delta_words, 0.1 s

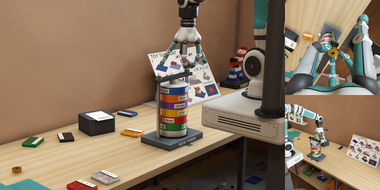R 178 346 1861, 0 100 0, 33 0 -95, 26, tips 0 -17 146, 94 -31 144, 13 18 146, -13 18 147, -96 -31 142. Base. Camera 646, 0 25 97, 100 0 0

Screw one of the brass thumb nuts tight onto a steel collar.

R down 6 close 15t500515492i505498496m489489493r510488492l500500500 B500500500
